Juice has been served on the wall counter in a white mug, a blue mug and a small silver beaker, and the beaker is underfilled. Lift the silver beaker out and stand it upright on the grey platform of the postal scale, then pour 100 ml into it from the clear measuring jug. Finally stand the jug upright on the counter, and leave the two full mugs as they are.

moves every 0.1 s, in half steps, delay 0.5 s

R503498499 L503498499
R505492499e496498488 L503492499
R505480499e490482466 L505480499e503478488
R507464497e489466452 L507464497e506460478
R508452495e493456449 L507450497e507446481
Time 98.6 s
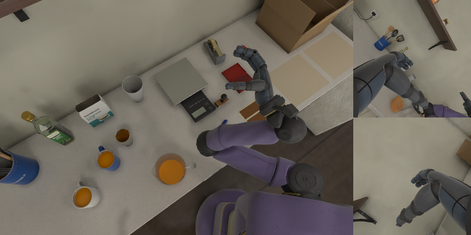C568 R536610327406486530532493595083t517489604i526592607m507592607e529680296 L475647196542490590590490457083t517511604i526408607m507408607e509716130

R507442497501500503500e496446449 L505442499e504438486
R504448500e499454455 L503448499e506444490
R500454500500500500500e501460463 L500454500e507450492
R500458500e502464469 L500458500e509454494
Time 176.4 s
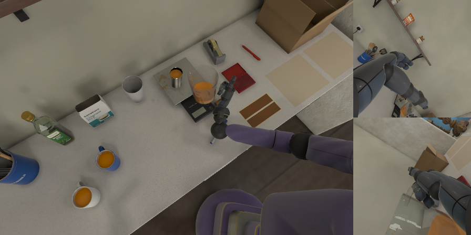C568 R543680361451474583586499550000t557580571i526517551m507517551e607670291 L475572196542490590590490457083t517511604i526408607m507408607e518633120

hold
hold
hold
hold
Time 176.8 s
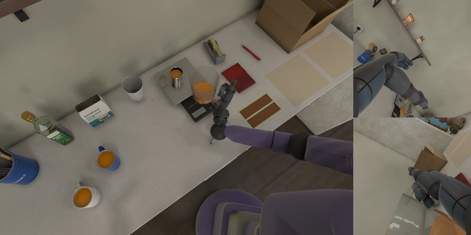C568 R544682360452470583586501550000t557580571i526517551m507517551e606670291 L475572196542490590590490457083t517511604i526408607m507408607e518633120

hold
hold
hold
hold
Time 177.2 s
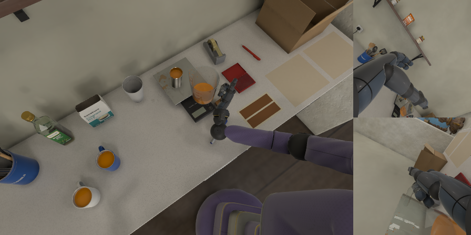C568 R544681360452470583586501550000t557580571i526517551m507517551e606670291 L475572196542490590590490457083t517511604i526408607m507408607e518633120

hold
hold
hold
hold
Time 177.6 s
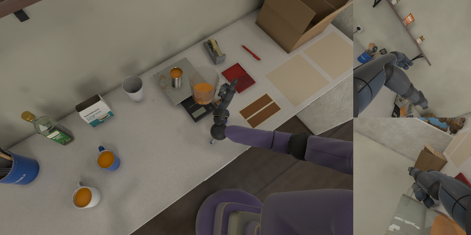C568 R544681360452470583586501550000t557580571i526517551m507517551e606670291 L475572196542490590590490457083t517511604i526408607m507408607e518633120

hold
hold
hold
hold
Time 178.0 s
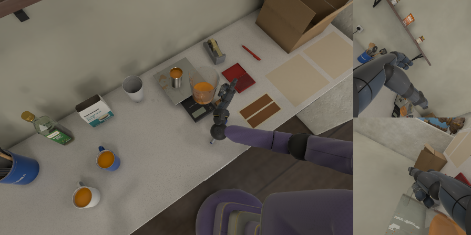C568 R544681360452470583586501550000t557580571i526517551m507517551e606670291 L475572196542490590590490457083t517511604i526408607m507408607e518633120

hold
hold
hold
hold
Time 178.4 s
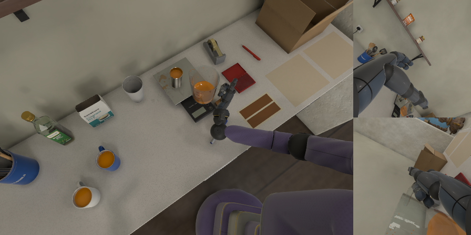C568 R544681360452470583586501550000t557580571i526517551m507517551e606670291 L475572196542490590590490457083t517511604i526408607m507408607e518633120

hold
hold
hold
hold
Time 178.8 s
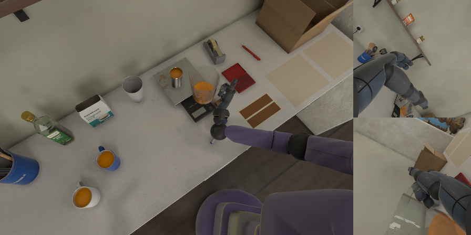C568 R544681360452470583586501550000t557580571i526517551m507517551e606670291 L475572196542490590590490457083t517511604i526408607m507408607e518633120

hold
hold
hold
hold
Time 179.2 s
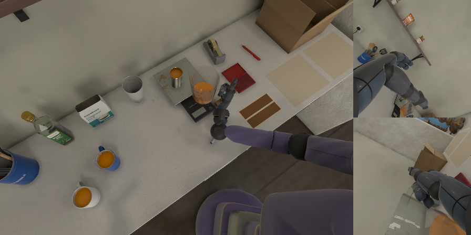C568 R544681360452470583586501550000t557580571i526517551m507517551e606670291 L475572196542490590590490457083t517511604i526408607m507408607e518633120

hold
hold
hold
hold
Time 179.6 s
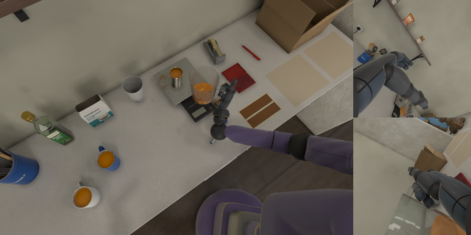C568 R544681360452470583586501550000t557580571i526517551m507517551e606670291 L475572196542490590590490457083t517511604i526408607m507408607e518633120

hold
hold
hold
hold
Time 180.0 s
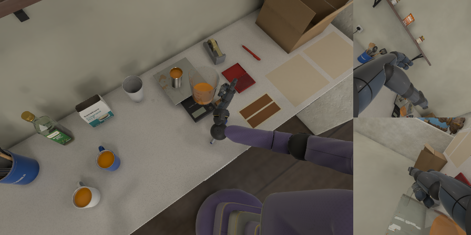C568 R544681360452470583586501550000t557580571i526517551m507517551e606670291 L475572196542490590590490457083t517511604i526408607m507408607e518633120

hold
hold
hold
hold
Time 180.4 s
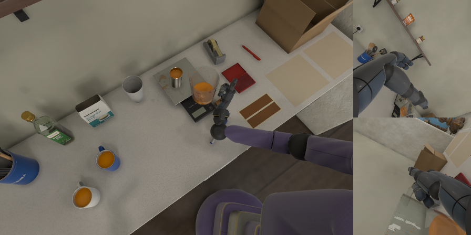C568 R544681360452470583586501550000t557580571i526517551m507517551e606670291 L475572196542490590590490457083t517511604i526408607m507408607e518633120

hold
hold
R501496498501500503500
R500496496e496498507
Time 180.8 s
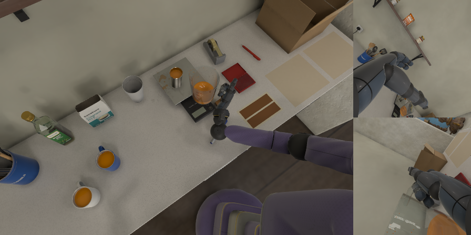C568 R544681360452470583586501550000t557580571i526517551m507517551e606670291 L475572196542490590590490457083t517511604i526408607m507408607e518633120

R497496486501496503500
R493496477499492502500
R486498461499486502500
R478498447501482503500
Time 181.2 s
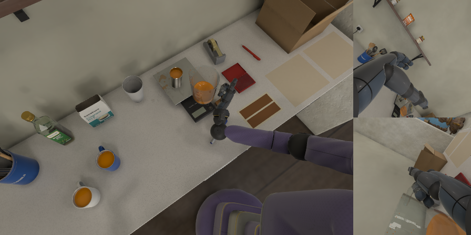C568 R544681360453469583586501550000t557580571i526517551m507517551e606670291 L475572196542490590590490457083t517511604i526408607m507408607e518633120

R474500435500478504500
R470500426500474504500
R467500424500472504500
R467500424498472503500e512504488
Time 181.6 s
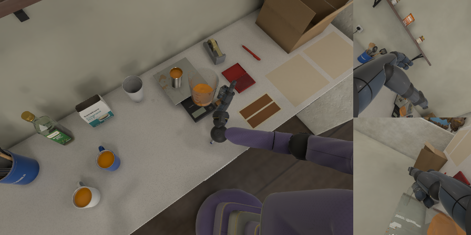C568 R541682355448470580583502555000t557580571i526517551m507517551e608671290 L475572196542490590590490457083t517511604i526408607m507408607e518633120

R467500424498472503500e510502492
R468500425500472504500
R468502425500472504500
R468502422498470503500
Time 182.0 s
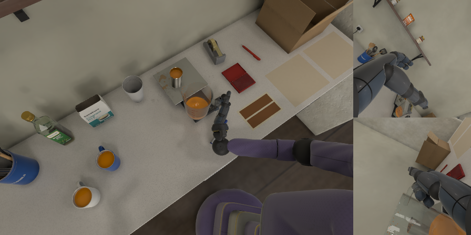C568 R534683340435469569572504569000t557580571i526517551m507517551e611673285 L475572196542490590590490457083t517511604i526408607m507408607e518633120

R467500424498470503500
R467500424498472503500
R467500424500472504500e488502493
R467502424500472504500e485500493
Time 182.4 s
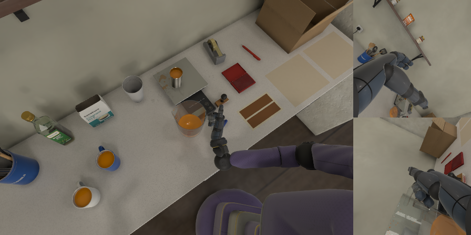C568 R527683326424468557558506581000t557580571i526517551m507517551e612673283 L475572196542490590590490457083t517511604i526408607m507408607e518633120

R467502427498472503500e485500491
R468506429498474503500e484502488
R474522442499478502500e478502487
R481542458499484502500e472502485
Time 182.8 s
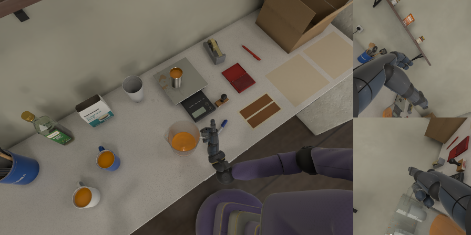C568 R518685307413467537537508593000t557580571i526517551m507517551e612675280 L475572196542490590590490457083t517511604i526408607m507408607e518633120

R490552478499490502500
R497554493
R502548501
R503540499
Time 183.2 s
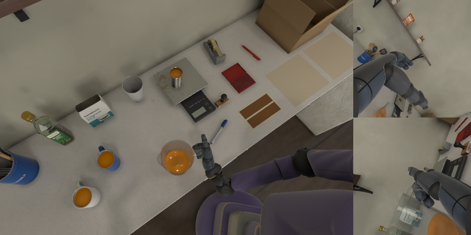C568 R510688292408466521519509598000t557580571i526517551m507517551e608675277 L475572196542490590590490457083t517511604i526408607m507408607e518633120

R502526501
R502516501
R502506501
R503502499
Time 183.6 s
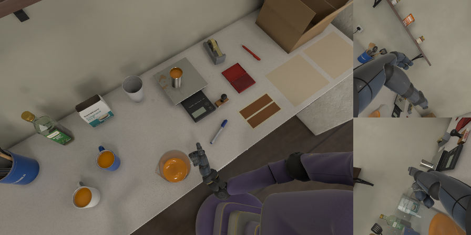C568 R509700289408465517514509599000t557580571i526517551m507517551e602675274 L475572196542490590590490457083t517511604i526408607m507408607e518633120

hold
hold
R502498501
hold
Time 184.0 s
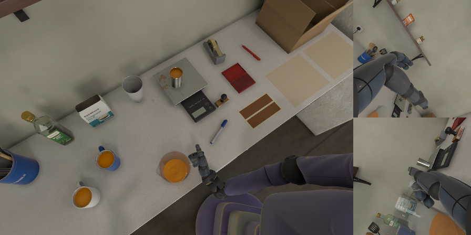C568 R509704289408465517514509599000t557580571i526517551m507517551e599675272 L475572196542490590590490457083t517511604i526408607m507408607e518633120

hold
R503498499
Rt502501498i500505511m500504508
Rt502501497i500533542m500518533
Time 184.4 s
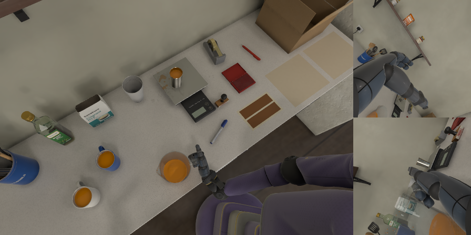C568 R509705289408465517514509599000t557580571i526517551m507517551e598675272 L475572196542490590590490457083t517511604i526408607m507408607e518633120

Rt502501497i500579545m500548548
Rt502501497i500590530m500551537
Rt500500499i500567511m500541516
Ri500521501m500513501
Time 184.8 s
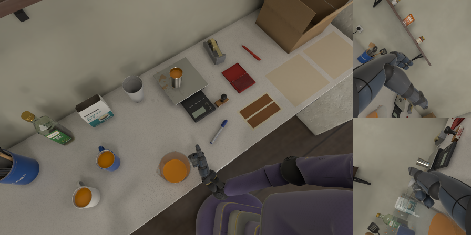C568 R509705289408466517514510598000t557580571i526518553m507518553e598675272 L475572196542490590590490457083t517511604i526408607m507408607e518633120

Ri500498500
Ri500492501
hold
hold
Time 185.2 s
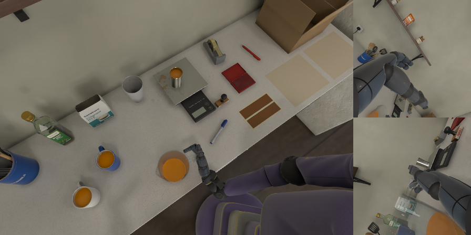C568 R509705289408465517514510598000t560581567i526576602m507576602e598675272 L475572196542490590590490457083t517511604i526408607m507408607e518633120

Ri500499500m500499500
hold
hold
hold
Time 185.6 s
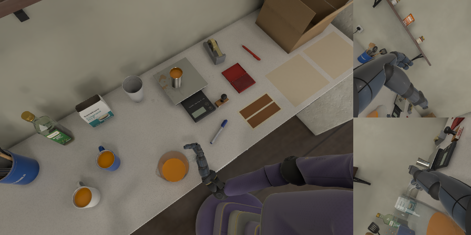C568 R509705289408465517514510598000t559581567i526580602m507580602e598675272 L475572196542490590590490457083t517511604i526408607m507408607e518633120

hold
hold
hold
R504498500
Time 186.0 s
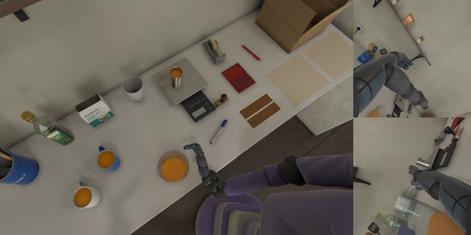C568 R509705289408465517514510598000t559581567i526579602m507579602e598675272 L475572196542490590590490457083t517511604i526408607m507408607e518633120

R508498502
R519498507
R532498510
R547498514
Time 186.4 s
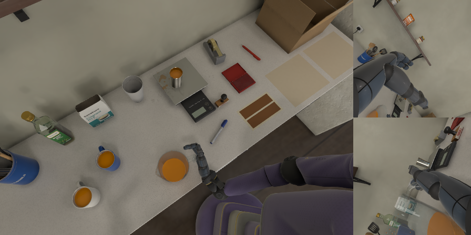C568 R509705289408465517514510598000t559581567i526579602m507579602e598675271 L475572196542490590590490457083t517511604i526408607m507408607e518633120

R558494516
R563484519
R560474517500500500500e561492534
R547472514
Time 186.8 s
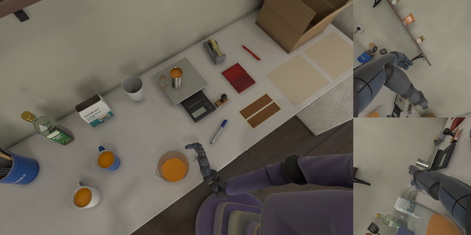C568 R512705290408465517514510598000t559581567i526579602m507579602e602675273 L475572196542490590590490457083t517511604i526408607m507408607e518633120

R534474509
R519484504
R508492502
hold
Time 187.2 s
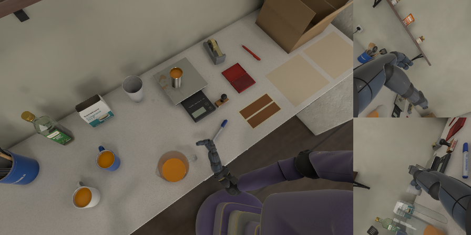C568 R523703293408466517514510598000t559581567i526579602m507579602e612675277 L475572196542490590590490457083t517511604i526408607m507408607e518633120

R503496499
hold
hold
hold
